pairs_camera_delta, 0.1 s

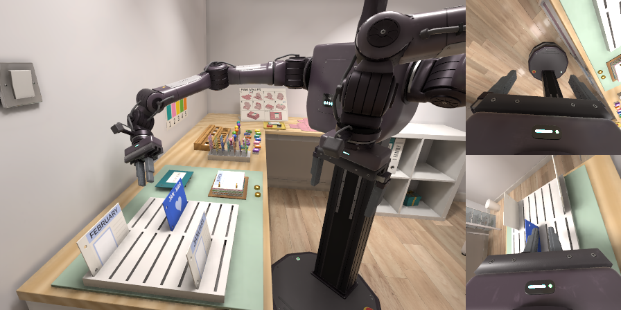R -250 72 680, 24 87 -43, -87 39 31, 20. L 221 79 484, 3 86 52, -61 -39 69, 110. Base. Camera 465, 3 -93 -36

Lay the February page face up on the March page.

R: position x=-26 y=+15 z=-43 rotation rx=+0.0 ry=-3.8 rz=+8.3 | L: position x=+0 y=+0 z=+0 rotation rx=+0.1 ry=+0.0 rz=+0.1 | base forward=+0 left=+0 turn_left=+0.0
